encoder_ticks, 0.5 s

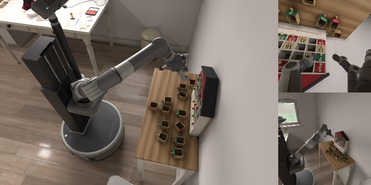R joints 43 45 99 85 -93 79 -71, 730 159 232, 64 15 -76, -21 98 2, 51, tips 0 -38 176, 30 125 157, 0 36 179, -30 125 157. Torso joints 464. Base. Camera 627 -616 1050, -14 56 -81, 97 24 -1
2539,2564,3175,3015,994,2948,1235,51,0,-38,176,30,125,157,0,36,179,-30,125,157,464,0,0,2048

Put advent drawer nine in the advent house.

2774,2632,3309,3287,962,2871,1390,52,0,-39,176,30,124,157,0,35,179,-30,124,157,464,0,0,2048
